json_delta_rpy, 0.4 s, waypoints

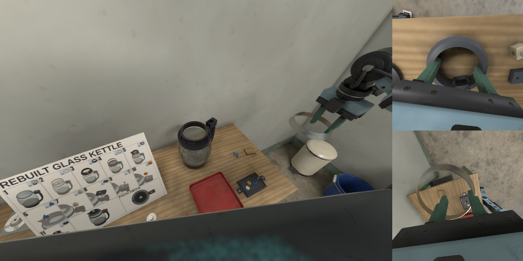R 397 -499 301, 0 -1 -100, -97 -24 0, 46. L -22 682 23, -1 1 -100, -7 100 1, 75. Base. Camera 102 -10 637, 69 -8 -72, -12 -99 0

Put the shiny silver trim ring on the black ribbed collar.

{"right": {"position": {"x": 0.0, "y": 0.2, "z": 0.3}}, "left": {"position": {"x": 8.4, "y": -6.8, "z": 42.8}, "rotation": {"roll": 0.0, "pitch": 0.0, "yaw": -3.2}, "grip": 1.00}}
